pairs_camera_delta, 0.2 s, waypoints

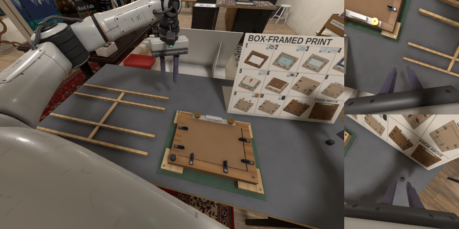R 567 60 404, -1 64 77, 96 -21 19, 35. L -11 -151 556, 0 65 76, -97 17 -15, 36. Base. Camera 421, 0 -64 -77

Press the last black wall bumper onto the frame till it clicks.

R: position x=+2 y=+4 z=+8 rotation rx=+0.2 ry=+0.3 rz=-0.4 | L: position x=+0 y=+0 z=+0 | base forward=+0 left=+0 turn_left=+0.0
